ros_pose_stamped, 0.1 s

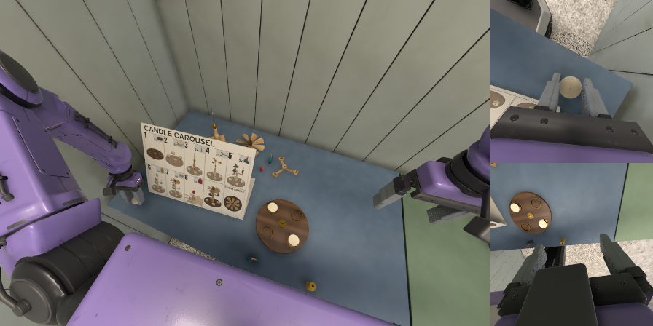R 338 -256 354, 0 0 -100, 0 -100 0, 94. L 254 509 51, -33 -6 -94, -19 98 0, 37. Base. Head 17 56. Camera 118 22 709, 54 16 -83, 29 -96 0
right_pose: {position: {x: 0.3376, y: -0.2564, z: 0.3541}, orientation: {x: 1.000, y: 0.001, z: 0.001, w: 0.000}}
right_gripper: {position: 0.0940}
left_pose: {position: {x: 0.2539, y: 0.5088, z: 0.0513}, orientation: {x: 0.092, y: -0.981, z: 0.015, w: 0.170}}
left_gripper: {position: 0.0368}
base: {forward: 0.0000, left: 0.0000, turn_left: 0.000}
head: {pan: 0.296, tilt: 0.977}

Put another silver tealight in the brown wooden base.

right_pose: {position: {x: 0.3375, y: -0.2575, z: 0.3539}, orientation: {x: 1.000, y: 0.001, z: 0.001, w: -0.001}}
left_pose: {position: {x: 0.2661, y: 0.4554, z: 0.0752}, orientation: {x: 0.139, y: -0.976, z: 0.023, w: 0.169}}
left_gripper: {position: 0.0319}
head: {pan: 0.297, tilt: 0.977}
